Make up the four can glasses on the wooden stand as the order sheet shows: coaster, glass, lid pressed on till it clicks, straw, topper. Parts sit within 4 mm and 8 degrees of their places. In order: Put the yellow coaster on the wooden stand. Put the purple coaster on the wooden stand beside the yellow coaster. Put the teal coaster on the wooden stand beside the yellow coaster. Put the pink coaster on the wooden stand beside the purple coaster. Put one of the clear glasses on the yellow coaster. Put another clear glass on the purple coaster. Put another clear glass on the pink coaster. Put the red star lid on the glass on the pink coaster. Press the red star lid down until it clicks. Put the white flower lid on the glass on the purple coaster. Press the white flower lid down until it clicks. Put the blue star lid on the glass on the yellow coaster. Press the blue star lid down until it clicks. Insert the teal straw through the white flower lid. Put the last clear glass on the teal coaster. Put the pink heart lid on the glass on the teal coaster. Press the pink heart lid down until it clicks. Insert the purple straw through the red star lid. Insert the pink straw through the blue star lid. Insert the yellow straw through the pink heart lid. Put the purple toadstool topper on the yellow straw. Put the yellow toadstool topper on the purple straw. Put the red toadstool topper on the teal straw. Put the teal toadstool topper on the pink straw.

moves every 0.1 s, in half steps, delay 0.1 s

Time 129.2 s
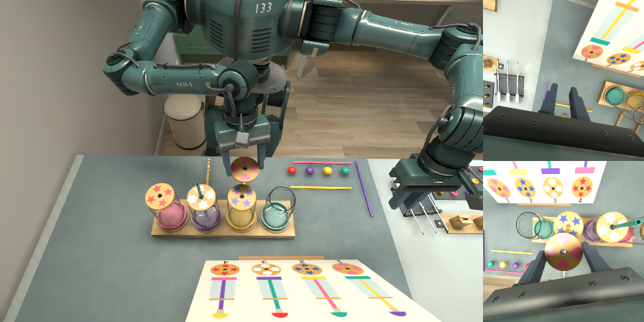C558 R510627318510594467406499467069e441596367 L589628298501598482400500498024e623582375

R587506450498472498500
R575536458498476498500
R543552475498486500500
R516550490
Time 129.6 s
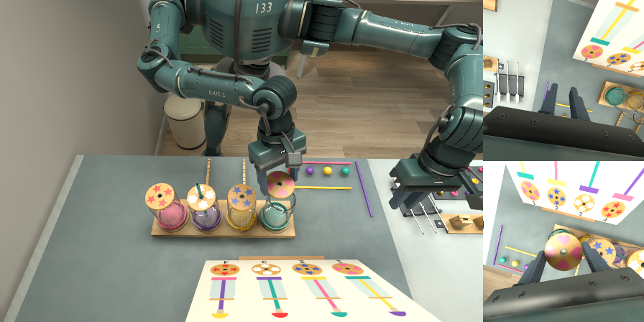C558 R526628310517594470413499450069e456594367 L589628298501598481400500498024e623583375

R500532496
R498512498500500498500
hold
hold
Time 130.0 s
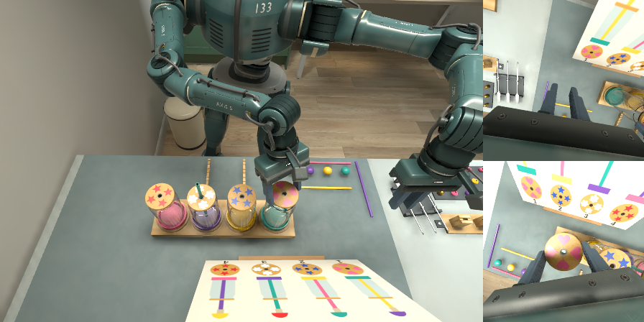C558 R528635308517594470414499448069e458598368 L589628298501598481400500498024e623582375

R500502500
R500506498
R500512498
R500514500
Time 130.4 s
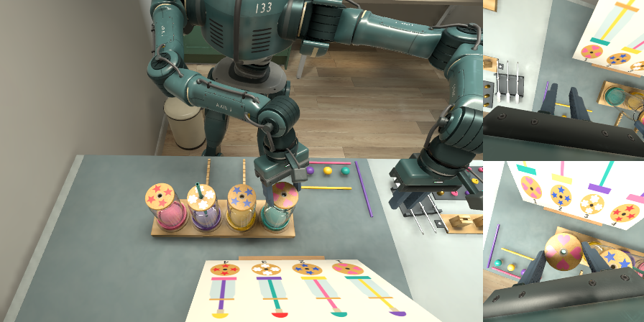C558 R528636308518594470414500448069e458598368 L589628298500598482400500498024e623583375

R500514500
R500514500
R500510500
hold
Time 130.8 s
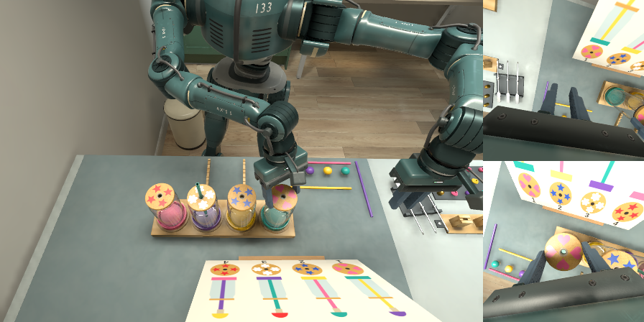C558 R528639308518594470414500448069e458600368 L589628298500598482400500498024e623583375

hold
R500498500500500500510
hold
R500500500
hold
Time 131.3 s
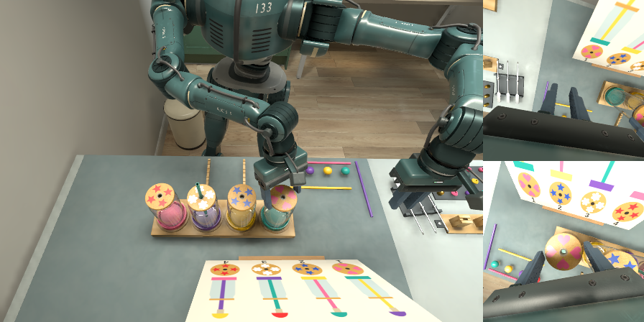C558 R528639308518594470414499448079e458600368 L589628298500598482400500498024e623583375

hold
hold
R500488500
R500478500500500500487e498478498
R502482498e504480498
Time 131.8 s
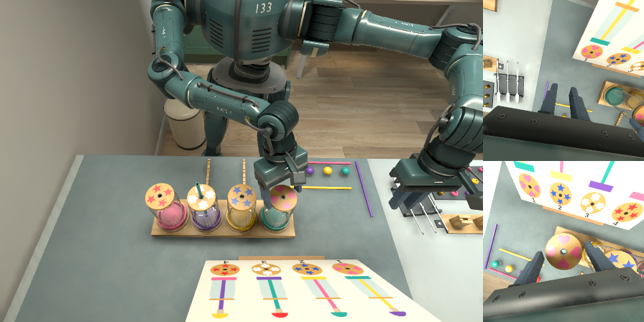C558 R528637308518594470414500448079e458600368 L589628298500598482400500498024e623583375

R502494496500500500477e506494500
R504500496
R504500496500500500489
R502500496
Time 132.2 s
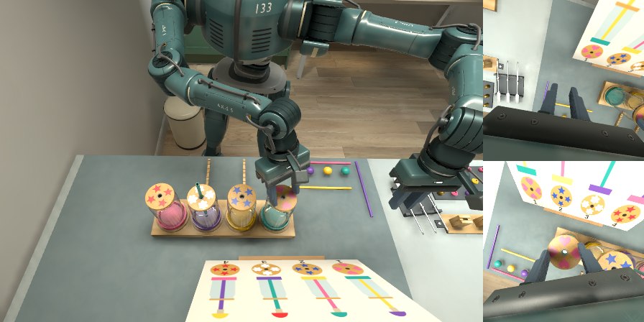C558 R529636307518594470414500448050e459597368 L589628298501598482400500498024e623583375

R502504498
R500514498
R500524500
R498528500
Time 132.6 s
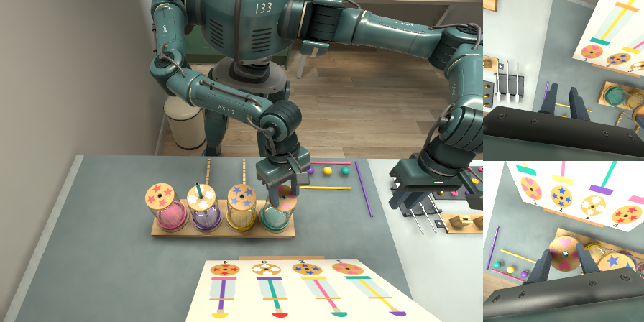C558 R529637307518594470414500448048e460598368 L589628298500598481400500498024e623583375

R498538500
R500538498
hold
hold
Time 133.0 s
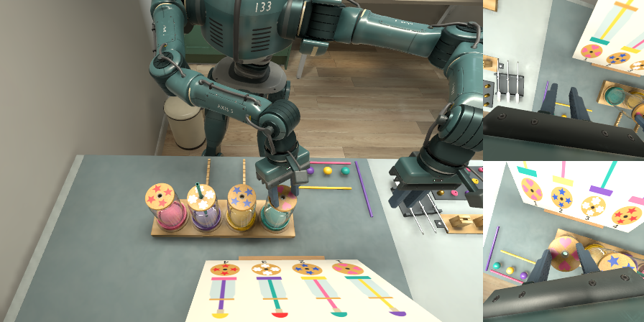C558 R529637307518593468414499448048e459598368 L589627298501598481400500498024e623582375

R498522498
R498506498
R500492498
R500480500
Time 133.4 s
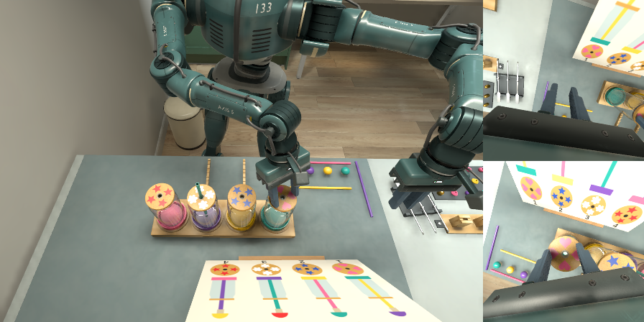C558 R529637307518594470414499448048e459598368 L589628298501598482400500498024e623583375

R500480502
hold
hold
hold
R494478500 L506516510508500498500
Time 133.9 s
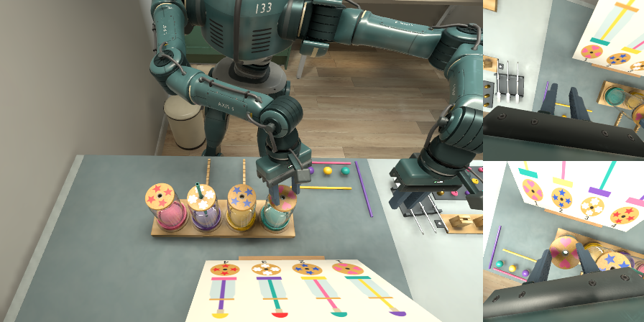C558 R529634307518594470414500448048e460597368 L589628298500598481400500498024e623583375

R482458505 L513536522516500496500
R450460513502500502500 L521560533522500493500
R417478524e410498493 L527576543528500493500
R397492531504500502500 L531584549532500493500
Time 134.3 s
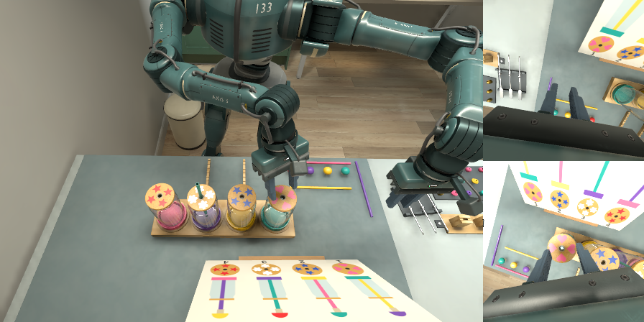C558 R522627309517594470414499448048e449594367 L592637303504600494400504498024e623585375

R391500533506498502500 L531584549534500491500
R393502533506498504500 L529586545530500491500
R393502533 L525588539526500493500
R391502533504500502500 L519590529520500495500e485516480
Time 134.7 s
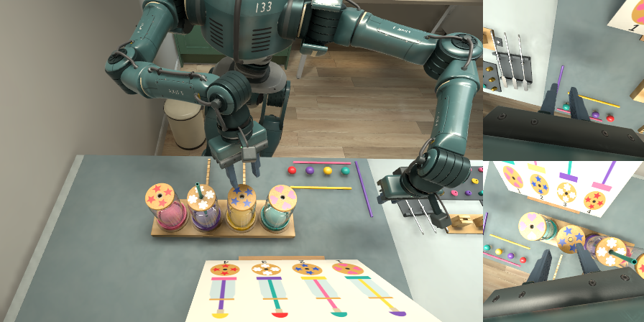C558 R499627316515595473415499448048e427598370 L599656313510598517401510500024e621589372

R391502533506500502500 L513588520514500496500e483514478
R391502533506500504500 L506570510
R391502533506500504500 L502548504
R393502533e417502550 L500522500
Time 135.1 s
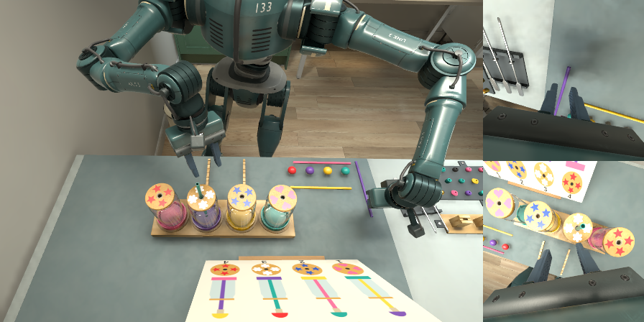C558 R479627322514596475415499448048e412600376 L601671316512596525401513501024e619591369

R393502533506498502500 L500508500
R393502533506498504500 L500500500500500500500
R393500533
R393500533504500502500
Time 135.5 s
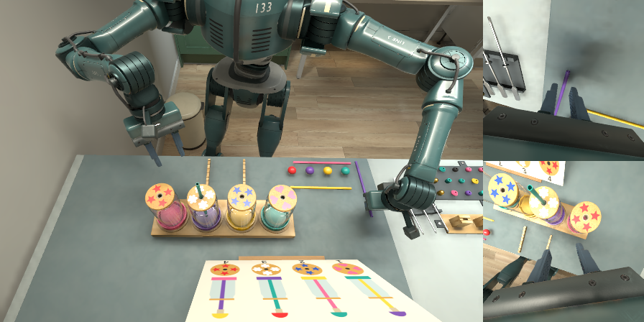C558 R456627329513597478415499447048e395601387 L601674317512596525401512501024e618592368

R391500533506500502500
R393502531506500504500
R395500531
R395500531504500504500e460488565
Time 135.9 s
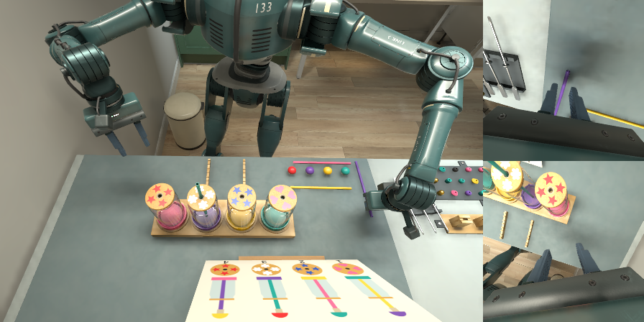C558 R433627335511598481415500447048e383601401 L601674316512596525401512501024e618592368

R401500531
R421500524504498502500
R444502518
R472500507
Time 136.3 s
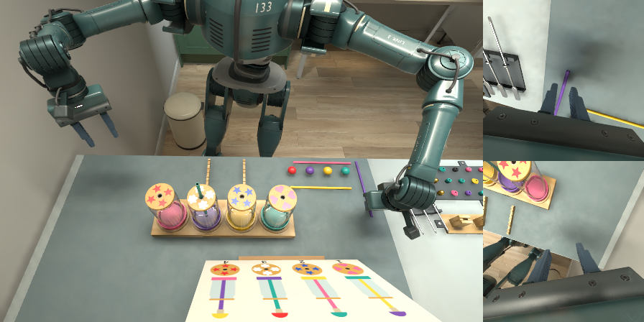C558 R411627342510598484416500446048e376599416 L601674317512596525401512501024e618592368

R490500502
hold
hold
L502514500500500500497
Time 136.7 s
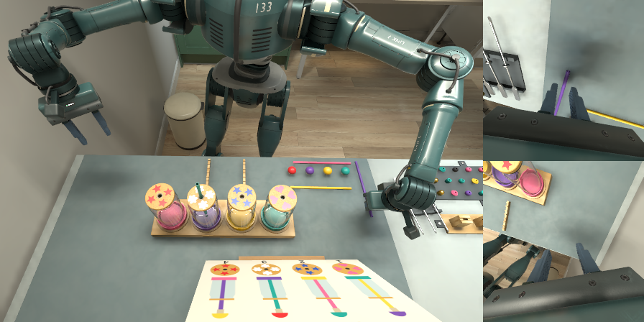C558 R409627343510598484416500446048e375599416 L601674316512596525401512501024e618592368

L502526498
L502528500500500500497
L500522500
hold
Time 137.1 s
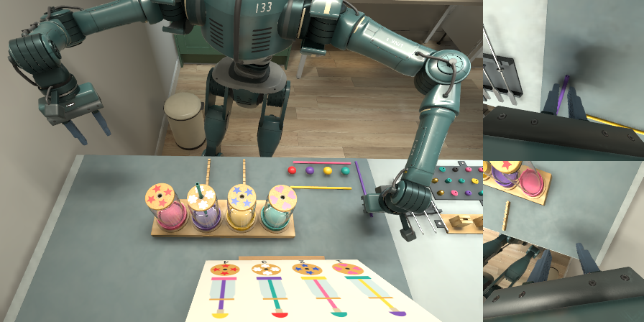C558 R409627343510598484416500446048e375599416 L601679316512596525401512501018e617594367

hold
L500502498500500500482
hold
hold
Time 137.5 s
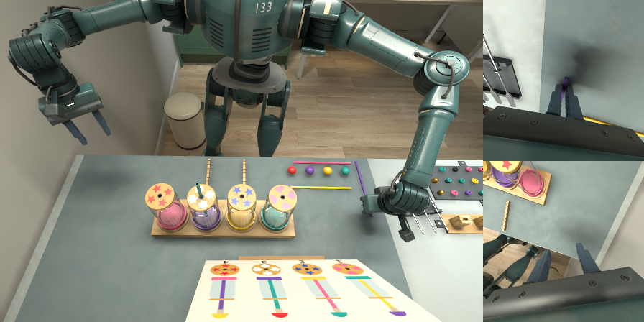C558 R409627343510598484416500446048e375599416 L601680316512596525401512501006e617594367

hold
hold
hold
L500476500
L498450500498500500500
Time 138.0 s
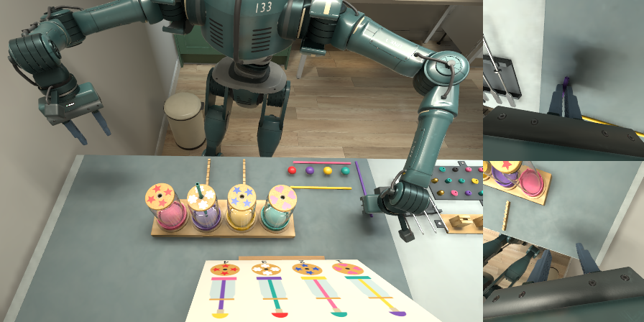C558 R409627342510598484416500446048e375599416 L601678316512596525401513501006e617593367

L488420498496500502500
L474404499494502502500
L458400497490502502500
L444408496484502502500
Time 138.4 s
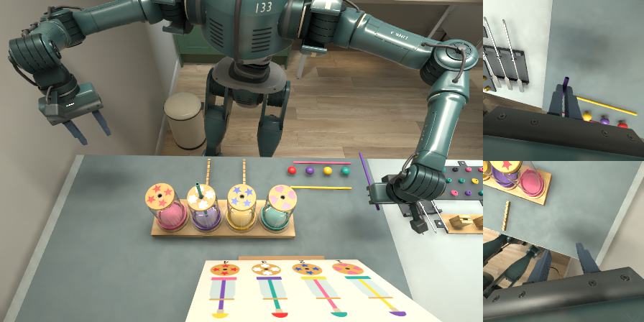C558 R409627343510598484416500446048e375599416 L598662316511597521401511501006e620590371

L428420494478504505500
L418432494476506505500e500474504
L426450494480504505500e494480494
L444470494484502504500e494492492
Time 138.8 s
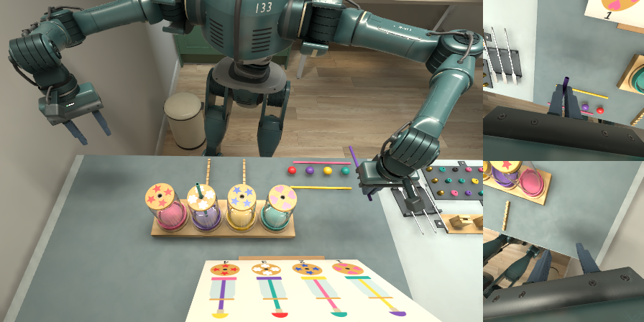C558 R409627343510598484416500446048e375599416 L582645315509599505400509503006e622585374

L470488497e498494498
Le498496498
hold
L500500500
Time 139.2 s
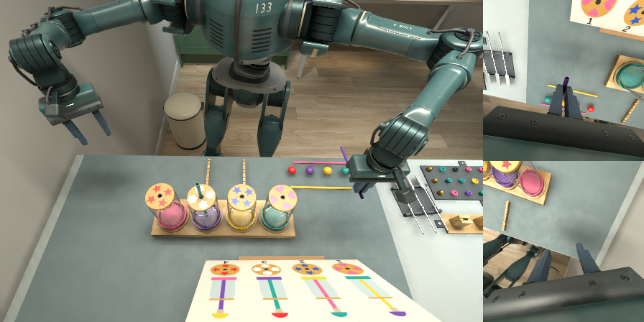C558 R409627343510598484416500446048e375599416 L576642315508600500400508503006e621583373

L498500500498502500500
L480490499494502500500
L456478497486502502500
L426466494478504505500
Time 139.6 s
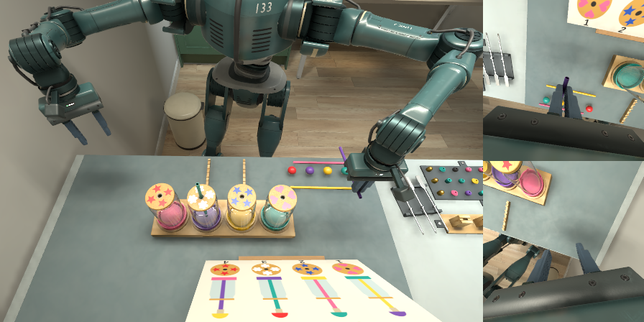C558 R409627342510598484416500446048e375599416 L572640314507600494400507504006e621583372

L406458493472506505500
L398452491470506507500
L396450491470506507500
L398452491470506507500e461470465
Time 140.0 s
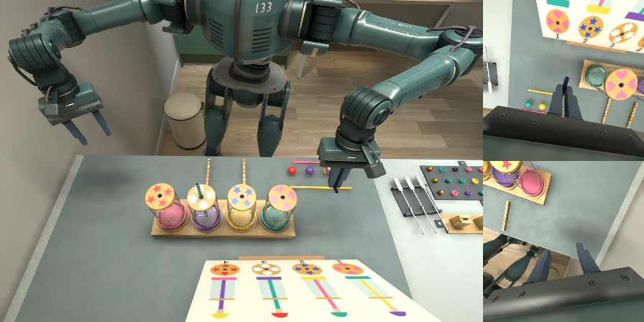C558 R409627343510598484416500446048e375599416 L551630313502596473400504507006e615579366

L396452493470506507500e453464463
L396450493470506507500
L396450493468506507500
L398450491468506507500
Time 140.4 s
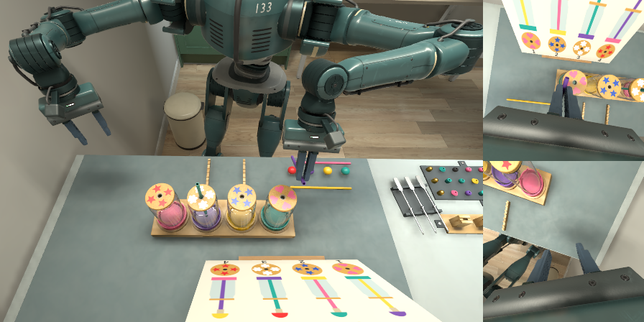C558 R409627343509598484416500446048e375599416 L529620311496588452401501510006e604572358

L398448493470506507500
L396448493470506507500
L396448493468506507500
L396448493468508507500e415464478
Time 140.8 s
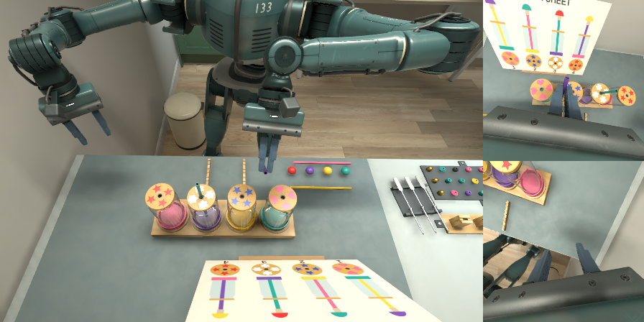C558 R409627343509598484416500446048e375599416 L509610310490577437401499514006e592567352

L396446495468508505500
L396446495470506505500
L398446495470506507500
L398446495468506507500
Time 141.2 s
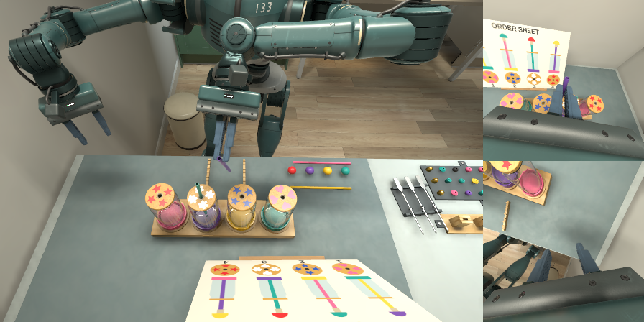C558 R409627342509598484416500446048e375599416 L484597310483558420402499520006e569559348

L398446495468506507500
L396446495468506507500
L398452497470508507500
L404482499470506505500
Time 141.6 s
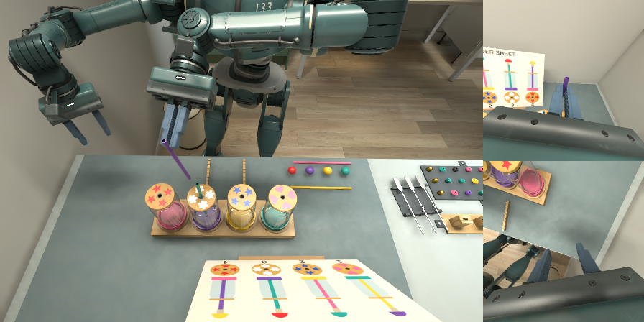C558 R409627343509598484416500446048e375599416 L462586309477538410403498524006e549556349

L418516498474506505500
L450540497484504502500
L482544497
L500530498
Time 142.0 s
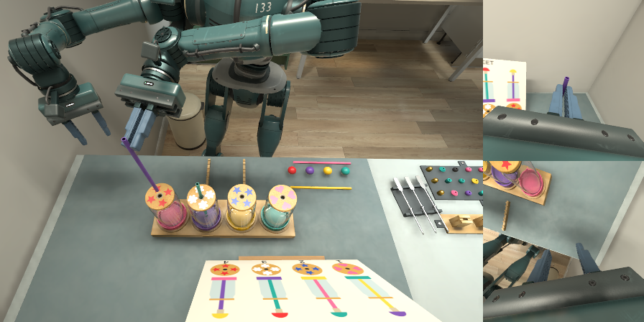C558 R409628342510598484416500446048e375599416 L450591309474526407404499527006e538559350

hold
L500502500500500500500
hold
L500502500
L502506500
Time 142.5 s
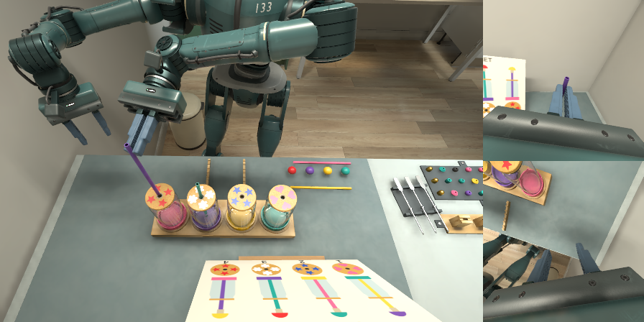C558 R409627343510598484416500446048e375599416 L450594309474526407404499527006e537561350

L502510498
L502514498
L500520498
L500532500
